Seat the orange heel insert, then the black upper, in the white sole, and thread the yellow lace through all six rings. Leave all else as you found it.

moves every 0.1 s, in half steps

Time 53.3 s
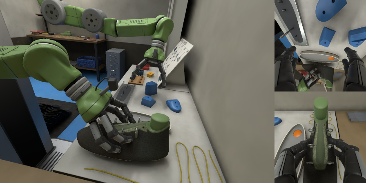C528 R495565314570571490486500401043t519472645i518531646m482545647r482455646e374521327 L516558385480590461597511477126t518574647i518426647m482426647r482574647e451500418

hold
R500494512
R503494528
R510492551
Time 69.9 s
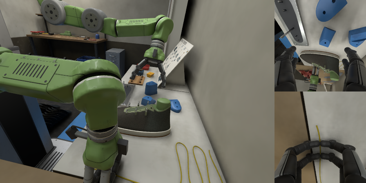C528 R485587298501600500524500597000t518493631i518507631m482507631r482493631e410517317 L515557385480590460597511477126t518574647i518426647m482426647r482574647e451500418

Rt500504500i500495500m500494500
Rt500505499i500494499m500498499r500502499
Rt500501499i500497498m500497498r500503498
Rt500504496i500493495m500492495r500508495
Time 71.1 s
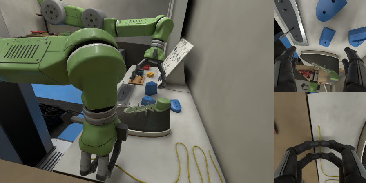C528 R484575298501600500524500597000t518493631i518506631m482506631r482493631e409514318 L515557385480590460597511477126t518574647i518426647m482426647r482574647e451500418

R500478500
R500492500
hold
hold
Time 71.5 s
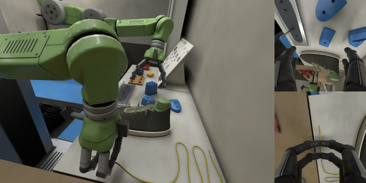C528 R484574298500600500524500597000t518493631i518506631m482506631r482493631e409513318 L516557385480590461597511477126t518574647i518426647m482426647r482574647e451500418

hold
R495494505500510500500e502504502
R492490510500520500500
R487484519500536500500
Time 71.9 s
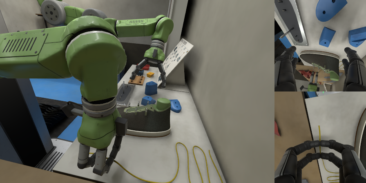C528 R484573299500600500531500595000t518493631i518506631m482506631r482493631e409513318 L515558385480590461597511477126t518574647i518426647m482426647r482574647e451501418

R485478527500550500500
R483476530500558500500
R482474532500564502500
R480474532500564502500
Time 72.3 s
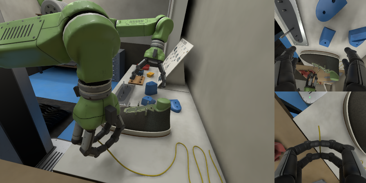C528 R480567306500600500570500571000t518493631i518506631m482506631r482493631e405510321 L515557385480590460597511477126t518574647i518426647m482426647r482574647e451501418

R482476532500564500500
R484478532502564500500
R484482536502564500500
R484488536502564500500
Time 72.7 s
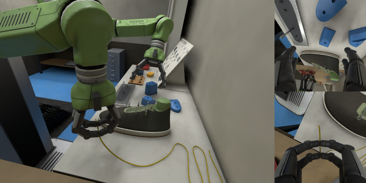C528 R477563313501600500595499532000t518493631i518506631m482506631r482493631e401507323 L516557385480590460597511477126t518574647i518426647m482426647r482574647e451501418

R485494538502564498500e484496511
R487496537502564498500e484508511 Le502498500
R487494537502564498500e486508511
R487494537502564498500
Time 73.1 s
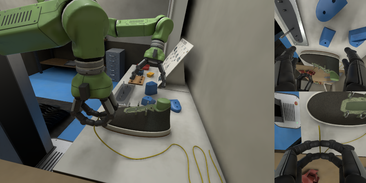C528 R475562320502600500600498492000t518493631i518506631m482506631r482493631e396507326 L515558385480590460597511477126t518574647i518426647m482426647r482574647e451500418

R487494539502564498500
R487496537502564498500
R487496537504566497500
R489496537503564495500
